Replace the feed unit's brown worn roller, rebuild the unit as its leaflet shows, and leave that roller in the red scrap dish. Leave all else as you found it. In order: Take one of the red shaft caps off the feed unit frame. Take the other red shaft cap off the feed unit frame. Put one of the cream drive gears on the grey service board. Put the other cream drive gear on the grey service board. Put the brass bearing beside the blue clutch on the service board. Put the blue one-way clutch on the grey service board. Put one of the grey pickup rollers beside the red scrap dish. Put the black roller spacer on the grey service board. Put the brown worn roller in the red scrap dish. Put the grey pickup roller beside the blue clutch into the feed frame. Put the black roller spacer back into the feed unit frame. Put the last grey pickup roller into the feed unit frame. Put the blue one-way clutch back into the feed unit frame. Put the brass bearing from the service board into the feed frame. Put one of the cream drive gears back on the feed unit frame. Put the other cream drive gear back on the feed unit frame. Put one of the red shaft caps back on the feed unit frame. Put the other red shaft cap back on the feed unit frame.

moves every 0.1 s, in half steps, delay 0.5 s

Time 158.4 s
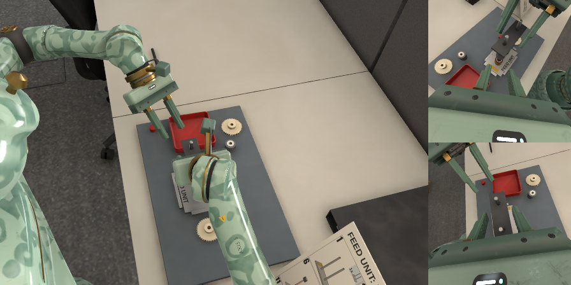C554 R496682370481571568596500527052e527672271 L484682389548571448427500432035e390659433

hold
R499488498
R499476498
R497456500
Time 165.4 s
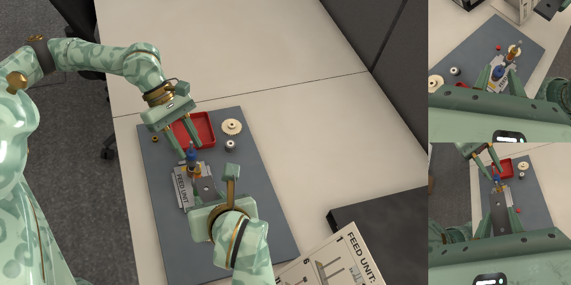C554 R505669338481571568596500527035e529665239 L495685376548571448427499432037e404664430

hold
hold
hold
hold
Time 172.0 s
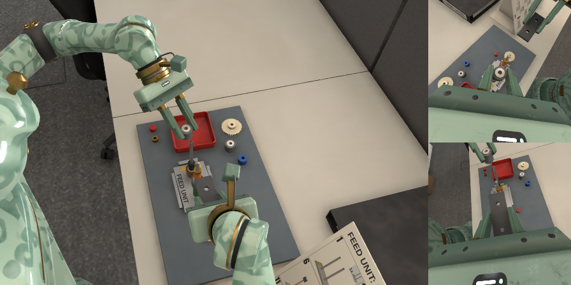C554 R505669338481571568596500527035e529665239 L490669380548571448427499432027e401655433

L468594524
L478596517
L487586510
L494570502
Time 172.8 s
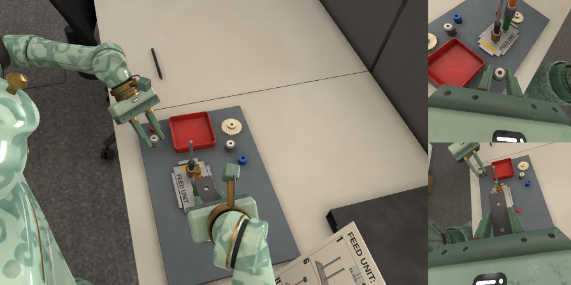C554 R505669338481571568596500527035e529665239 L471703394547571448426499432027e374664431

L500500500
hold
hold
hold
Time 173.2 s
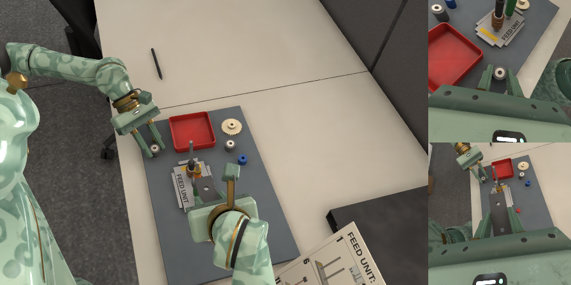C554 R505669338481571568596500527035e529665239 L471710394547571448426500432041e373666430

L502480499
L508460494
L529446478
L552440463500500500488
L573450450
L579466445
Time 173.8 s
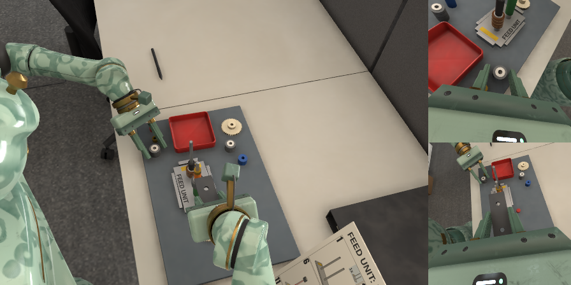C554 R505669338481571568596500527035e529665239 L471709394547571448426500432041e374666430

L570486450
L553500457
L536510468
L523514478
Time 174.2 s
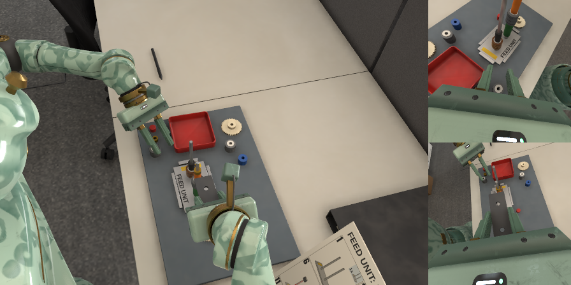C554 R505669338481571568596500527035e529665239 L482697387547571448426500432029e386666431

L510510487
hold
hold
L500498500499500498471
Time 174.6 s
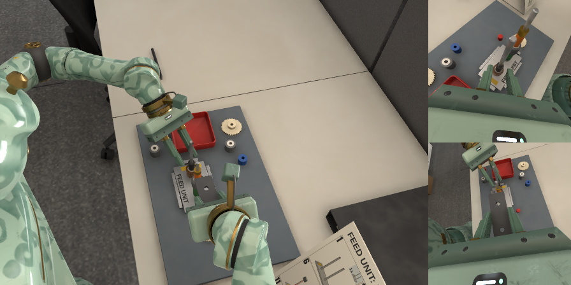C554 R505669338481571568596500527035e529665239 L494697378547571448426500432029e401669429

hold
L500500500500500500500
hold
hold
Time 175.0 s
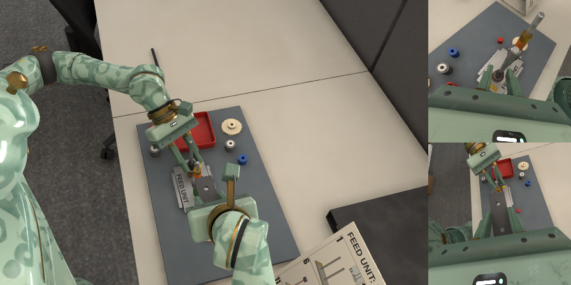C554 R505669338481571568596500527035e529665239 L496698376547571448427500432029e403670428

hold
L499488498
L499472498
L497446500
L498428501
L500418500
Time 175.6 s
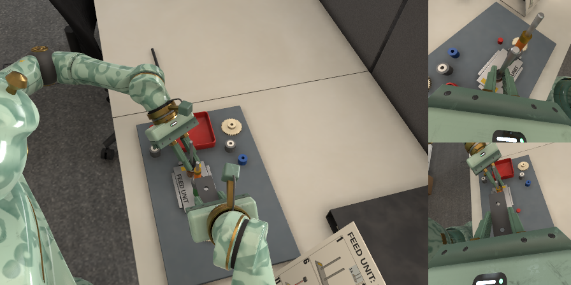C554 R505669338481571568596500527035e529665239 L496698376548571448426500432014e403670428

L499414498
L499416498
L497426500
L490452503
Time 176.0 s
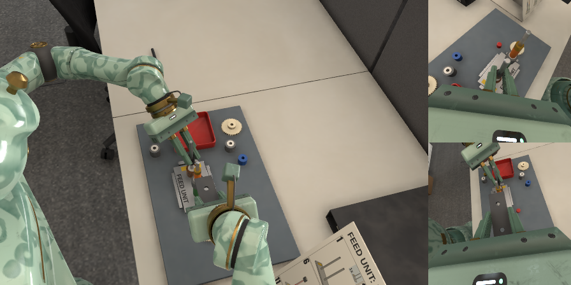C554 R505669338481571568596500527035e529665239 L496688376548571448427500432014e404666429

L479480506
L460514510
L445540514
L439558516
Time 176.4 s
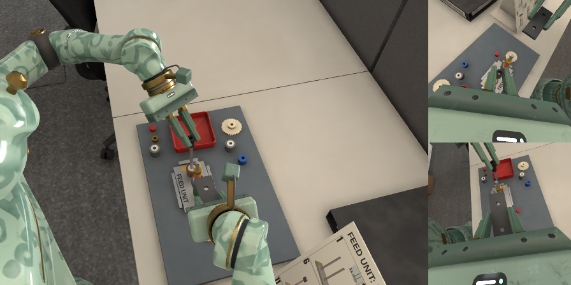C554 R505669338481571568596500527035e529665239 L496670376548571448427500432014e408657431

L441570515
L453580511
L466586508
L481592504
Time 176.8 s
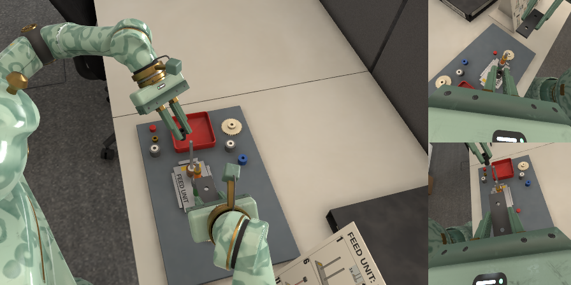C554 R505669338481571568596500527035e529665239 L488672378548571448427500432014e399658433

L491590502
L496578501
L498562501
L500540500
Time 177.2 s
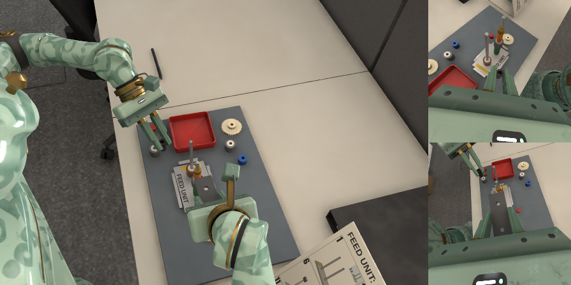C554 R505669338481571568596500527035e529665239 L478689381548571448426500432014e384664432

L500522500500500500515
L499508498
hold
hold
